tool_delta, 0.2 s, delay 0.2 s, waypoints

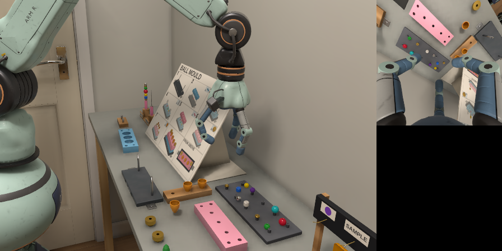R 93 324 753, -1 100 1, -53 -1 85, 64, tips 0 -48 147, 31 18 138, -31 18 138. Base. Camera 514, 0 35 93, 100 -1 0

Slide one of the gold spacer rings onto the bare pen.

R496440549501499500466t500521486i485491495m515491495 B500500500
